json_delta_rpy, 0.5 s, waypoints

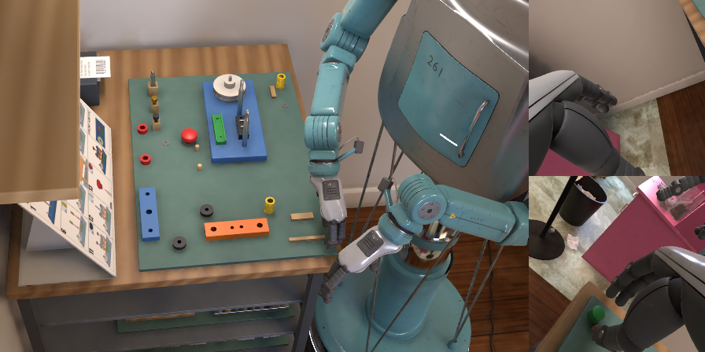R 306 -34 828, 1 3 -100, 40 92 4, 36, tips 15 21 124, 24 72 126, 7 72 125. L 390 124 921, 0 0 -100, -100 0 0, 96, tips 15 12 123, 21 -106 124, 4 -106 125. Base. Camera 1028 626 2105, -41 -51 -76, -83 55 8

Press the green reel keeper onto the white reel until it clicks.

{"right": {"position": {"x": -1.1, "y": 6.3, "z": -21.7}, "grip": 0.18, "thumb": {"thumb_x": 0.2, "thumb_y": 8.8, "thumb_z": 0.0}, "index": {"index_x": 0.0, "index_y": -11.8, "index_z": 0.0}, "middle": {"middle_x": 0.0, "middle_y": -10.1, "middle_z": 0.0}}, "left": {"position": {"x": 0.0, "y": 0.3, "z": -0.1}}, "base": {"forward": -0.1, "left": -0.1, "turn_left": 0.0}}
